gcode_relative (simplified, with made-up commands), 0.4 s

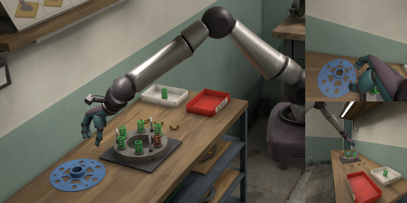R 720 202 969, 19 23 -95, 79 -62 0, 52, tips 15 13 125, 24 81 125, 7 80 125, -10 41 65, -21 39 59. Camera 80 1542 1815, 27 -85 -44, -96 -26 -8

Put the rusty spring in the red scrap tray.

G91 G1 X-80.0 Y-51.6 Z3.0 A0.6 B-0.1 C-0.5 S52.4
M100 (ring) 0.0 -1.0 0.7
